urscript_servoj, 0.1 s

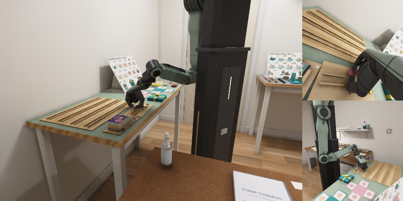R joints -97 -12 119 -36 -95 68, 152 352 10, 0 0 -100, 93 37 0, 10, tips 23 34 129, 24 75 130, 8 53 85, -13 49 75. Torso joints 664. Base. Camera -705 721 342, 84 -46 -30, -49 -87 -1
servoj([-1.6937, -0.2060, 2.0818, -0.6278, -1.6636, 1.1855])
rq_move(233)
set_thumb([0.023, 0.034, 0.129])
set_index([0.024, 0.075, 0.130])
set_middle([0.008, 0.053, 0.085])
set_ring([-0.013, 0.049, 0.075])
set_torso([0.664])
set_base([0.000, 0.000, 0.0000])

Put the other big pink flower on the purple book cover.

servoj([-1.6953, -0.1984, 2.1139, -0.6312, -1.6962, 1.1635])
rq_move(255)
set_thumb([0.023, 0.037, 0.127])
set_index([0.025, 0.071, 0.129])
set_middle([0.008, 0.053, 0.081])
set_ring([-0.013, 0.049, 0.072])
set_base([0.000, 0.000, -0.0004])
